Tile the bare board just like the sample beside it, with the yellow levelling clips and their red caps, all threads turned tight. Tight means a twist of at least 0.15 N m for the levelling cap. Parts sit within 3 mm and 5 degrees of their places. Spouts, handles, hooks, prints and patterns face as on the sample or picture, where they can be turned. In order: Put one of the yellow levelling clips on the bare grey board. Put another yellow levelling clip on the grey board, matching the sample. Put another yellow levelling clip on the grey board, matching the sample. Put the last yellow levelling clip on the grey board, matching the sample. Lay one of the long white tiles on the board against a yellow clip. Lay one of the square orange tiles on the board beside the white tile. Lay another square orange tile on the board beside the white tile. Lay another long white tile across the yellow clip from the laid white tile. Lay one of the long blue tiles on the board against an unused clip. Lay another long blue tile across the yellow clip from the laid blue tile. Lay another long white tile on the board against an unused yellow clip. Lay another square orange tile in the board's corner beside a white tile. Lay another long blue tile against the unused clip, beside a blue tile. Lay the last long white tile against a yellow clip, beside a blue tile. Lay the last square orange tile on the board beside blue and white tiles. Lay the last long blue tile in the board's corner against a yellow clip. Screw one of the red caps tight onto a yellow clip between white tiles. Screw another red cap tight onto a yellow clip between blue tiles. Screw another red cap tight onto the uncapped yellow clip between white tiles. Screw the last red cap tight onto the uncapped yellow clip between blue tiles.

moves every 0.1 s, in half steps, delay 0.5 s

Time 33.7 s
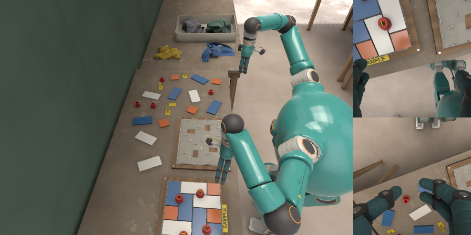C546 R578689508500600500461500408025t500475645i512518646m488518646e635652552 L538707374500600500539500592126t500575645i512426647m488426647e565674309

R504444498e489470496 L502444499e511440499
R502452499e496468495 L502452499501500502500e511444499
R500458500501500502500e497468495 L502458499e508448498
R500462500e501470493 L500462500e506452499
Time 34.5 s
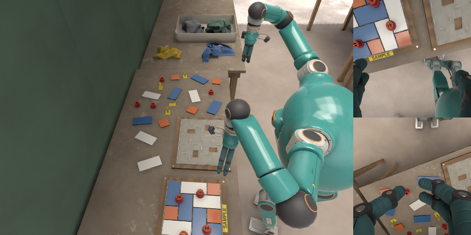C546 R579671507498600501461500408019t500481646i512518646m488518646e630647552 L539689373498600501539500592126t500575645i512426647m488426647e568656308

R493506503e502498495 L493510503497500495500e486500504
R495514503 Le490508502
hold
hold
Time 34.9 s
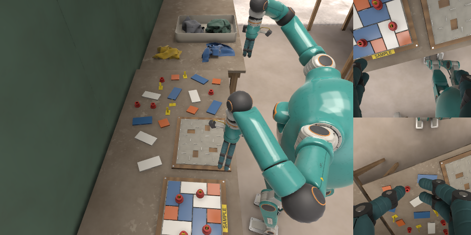C546 R579664507498600501461500408019t500481646i512518646m488518646e630641551 L539682374498600501539500592126t500575645i512426647m488426647e570647308

R504494498500500500500
E495507
E478529
E455561
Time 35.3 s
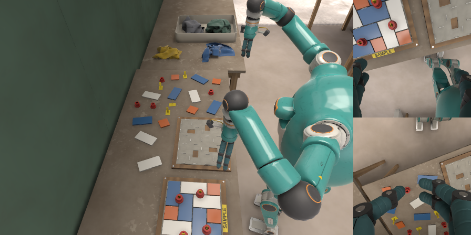C546 R578665508500600500461500408019t500481646i512518646m488518646e630641549 L538682374501600500539500592126t500575645i512426647m488426647e567645309

R500498500 E434590
E425603
E431594
E452566
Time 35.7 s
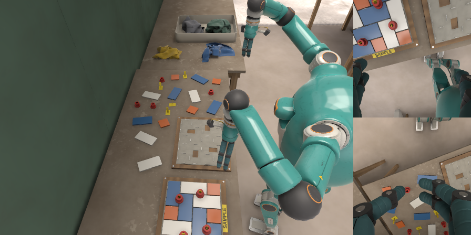C546 R578665507500600500461500408019t500481646i512518646m488518646e630641549 L538682374501600500539500592126t500575645i512426647m488426647e567645309

hold
hold
hold
hold
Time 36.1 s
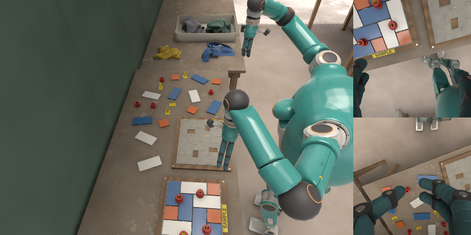C546 R578665508500600500461500408019t500481646i512518646m488518646e630641549 L538682374501600500539500592126t500575645i512426647m488426647e567645309

hold
hold
R515500519500502500500e527492508
R531500541500506500500e558486517
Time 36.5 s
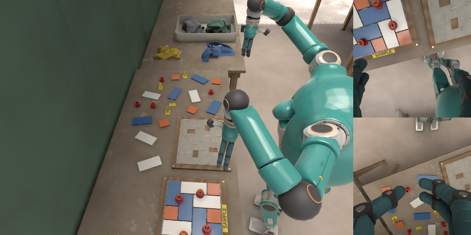C546 R578665508500600500461500408019t500481646i512518646m488518646e630641549 L538682374501600500539500592126t500575645i512426647m488426647e567645309

R546504560500508500500e589480521
R551514569500508500500e600480517
R544546561500510500500
R534578546500510500500
R520598531500510500500
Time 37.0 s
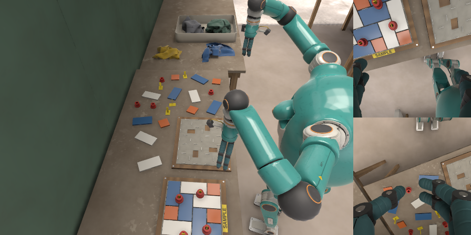C546 R580665510500600500460500408019t500481646i512518646m488518646e632640550 L538682374501600500539500592126t500575645i512426647m488426647e567645309

R511600518500510500500
R508594509500510500500
R504584504501510501500
R501568501501508501500
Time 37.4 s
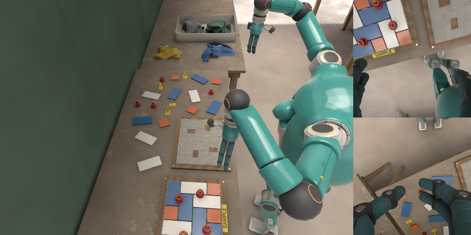C546 R590672523500600500453500412019t500481646i512518646m488518646e651638554 L538682374501600500539500592126t500575645i512426647m488426647e568645309

R501552501500504500500
R499528501
R500508500
hold
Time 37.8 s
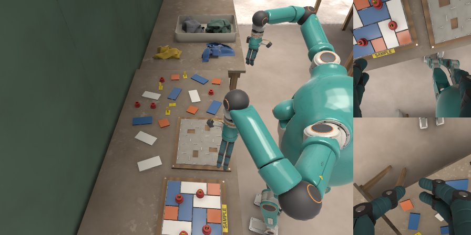C546 R592693527500600500447500415019t500481646i512518646m488518646e660644557 L538682374501600500539500592126t500575645i512426647m488426647e567645309

hold
hold
B502499506
B505497517
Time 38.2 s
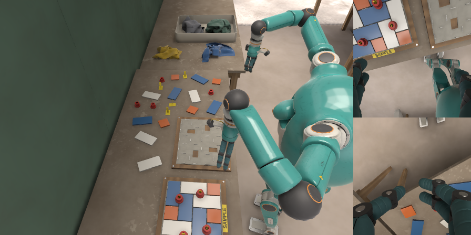C546 R592702527500600500445500417019t500481646i512518646m488518646e661647558 L538682374501600500539500592126t500575645i512426647m488426647e567645309

B509495530
B513494542
B516493552
B518491560
B520490567
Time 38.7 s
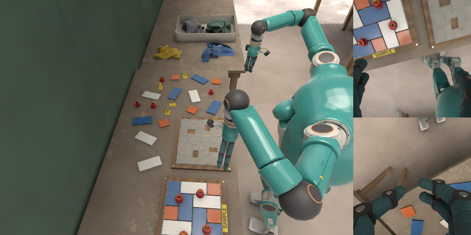C546 R592702527500600500445500416019t500481646i512518646m488518646e660647558 L539682373501600500539500592126t500575645i512426647m488426647e568645309

B522490572
B523490576
B524489577
B524489576
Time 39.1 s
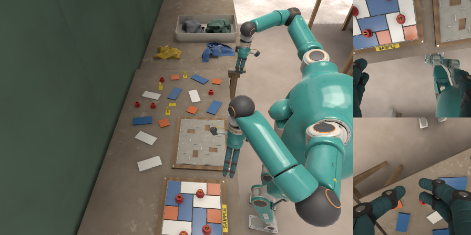C546 R576702524500600500455500410019t500481646i512518646m488518646e640647563 L541682365501600500528500596126t500575645i512426647m488426647e578645305

B522490573
B520491568
B519491562
B516492553
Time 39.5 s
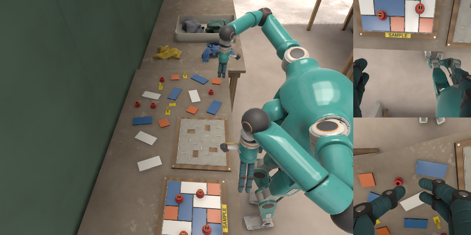C546 R548702514500600500476500403019t500481646i512518646m488518646e603647566 L548682352501600500507500600126t500575645i512426647m488426647e598645300

L500500500 B513494543
B509495532
B506497520
B502499508
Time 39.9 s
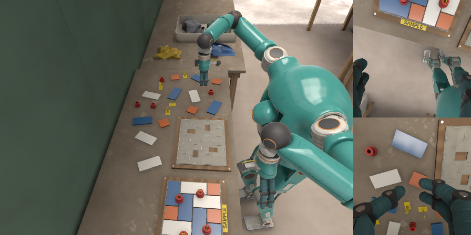C546 R522702498500600500498500400019t500481646i512518646m488518646e564647560 L558682340501600500484500599126t500575645i512426647m488426647e618645300

hold
hold
hold
hold
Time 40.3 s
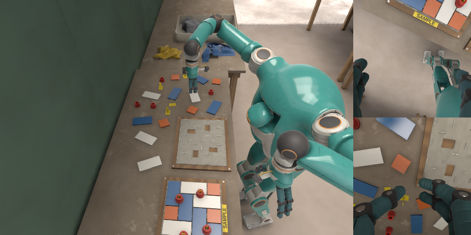C546 R508702485500600500511500401019t500481646i512518646m488518646e541647553 L566682333501600500471500596126t500575645i512426647m488426647e631645302

hold
R498500529500506500500
R495500559500510498500
R495500583498516498500
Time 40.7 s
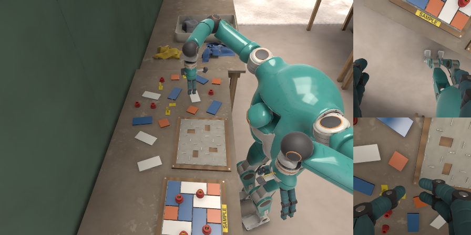C546 R508702484500600500513500401019t500481646i512518646m488518646e539647552 L567682333501600500470500595126t500575645i512426647m488426647e632645303

R493500600498518498500
R492500608498520498500
R492500608498520498500
R490500608500520498500
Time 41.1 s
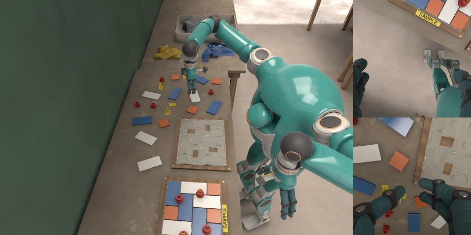C546 R507702486500600500511500401019t500481646i512518646m488518646e541647553 L567682332501600500470500595126t500575645i512426647m488426647e632645303

R490500610500520498500
R492500610498520500500
R492500608498522500500
R492500608500522498500
